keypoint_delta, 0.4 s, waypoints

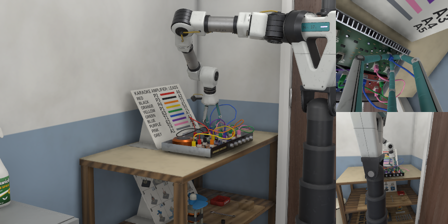R 212 450 2460, 5 95 31, 55 -28 78, 2, tips 0 -14 197, 4 2 200, -3 2 200. Base. Camera 1345, 0 15 99, 100 0 0

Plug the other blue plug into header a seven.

R498508500482512468525489530t500522492i465479479m534480480 B500500500
